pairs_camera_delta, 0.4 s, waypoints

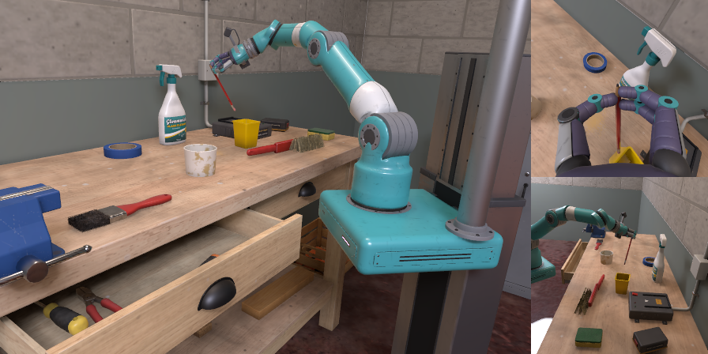R -171 -339 1292, -89 43 15, -13 -56 82, 0, tips 0 -9 108, 10 5 109, -10 5 109. Camera 1214, 4 -95 -30

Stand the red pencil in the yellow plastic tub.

position x=+62 y=-28 z=+68 rotation rx=-10.6 ry=+5.0 rz=+19.9 grip=-1 thumb thumb_x=+0 thumb_y=+10 thumb_z=-7 index index_x=+0 index_y=-8 index_z=-4 middle middle_x=+0 middle_y=-8 middle_z=-4
